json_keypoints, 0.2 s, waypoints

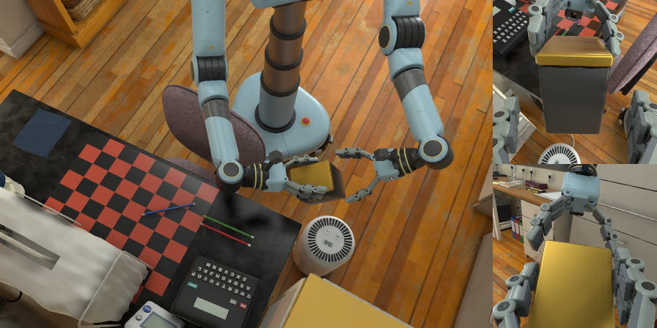R 568 -113 218, 22 97 -14, 96 -19 19, 79. L 582 -52 198, -17 -80 -57, -98 21 0, 104. Camera 851 -388 1153, -36 10 -93, 28 96 0
{"right": {"points": [541.6, -229.4, 234.8, 520.3, -104.0, 209.1, 615.5, -122.9, 227.5]}, "left": {"points": [602.7, 44.2, 267.4, 521.2, -38.6, 198.5, 642.4, -65.0, 198.4]}}

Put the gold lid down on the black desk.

{"right": {"points": [541.3, -229.9, 235.1, 524.4, -105.4, 210.4, 610.5, -122.5, 227.0]}, "left": {"points": [598.1, 22.4, 243.7, 517.1, -60.4, 174.3, 638.3, -86.5, 174.6]}}
